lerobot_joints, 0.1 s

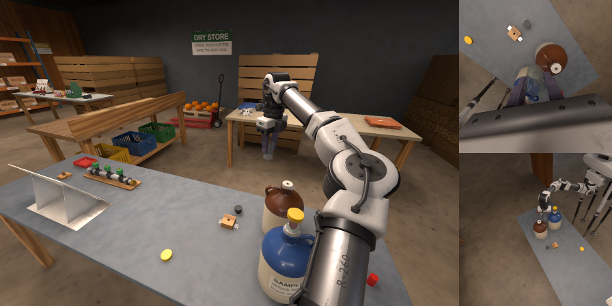R joints 21 116 -86 56 -71 107 -21, 844 102 440, 1 0 -100, 86 -51 1, 37. Torso joints 648. Base. Camera 255 32 727, 82 32 -47, 36 -93 0
{"j1.pos": 20.9, "j2.pos": 115.5, "j3.pos": -86.1, "j4.pos": 55.6, "j5.pos": -70.9, "j6.pos": 107.0, "j7.pos": -21.3, "grip.pos": 33, "t1.pos": 648.0, "forward.pos": 0.0, "left.pos": 0.0, "turn_left.pos": 0.0}

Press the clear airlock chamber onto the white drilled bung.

{"j1.pos": 20.9, "j2.pos": 115.6, "j3.pos": -86.1, "j4.pos": 55.7, "j5.pos": -70.9, "j6.pos": 107.0, "j7.pos": -21.1, "grip.pos": 0, "t1.pos": 648.0, "forward.pos": 11.8, "left.pos": -33.0, "turn_left.pos": 0.0}
